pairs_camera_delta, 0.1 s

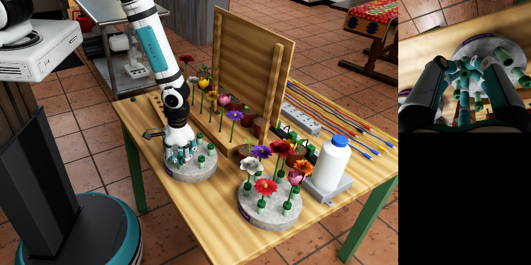R -67 89 1011, 0 79 61, 63 -48 62, 17, tips 0 -14 145, 14 -5 145, 9 15 146, -11 15 145, -15 -5 145. Base. Camera 1578, 1 -79 -61

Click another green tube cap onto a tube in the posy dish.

position x=+1 y=+1 z=+1 rotation rx=+0.1 ry=-0.4 rz=+0.5 grip=-15 thumb thumb_x=+0 thumb_y=+16 thumb_z=-10 index index_x=-22 index_y=+7 index_z=-15 middle middle_x=-14 middle_y=-22 middle_z=-16 ring ring_x=+14 ring_y=-20 ring_z=-15 little little_x=+22 little_y=+8 little_z=-15 | base forward=+0 left=+0 turn_left=+0.0
